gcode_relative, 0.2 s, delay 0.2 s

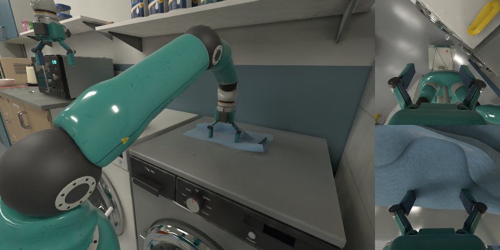R 518 -520 852, 0 0 -100, -44 -90 0, 96. L 510 97 1129, 0 0 -100, 0 -100 0, 96. Camera -137 -368 1132, 95 -1 -32, 0 -100 2

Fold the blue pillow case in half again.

T1 G91 G1 X-10.9 Y9.0 Z0.1 A0.5 B0.0 C-13.6 S96.0
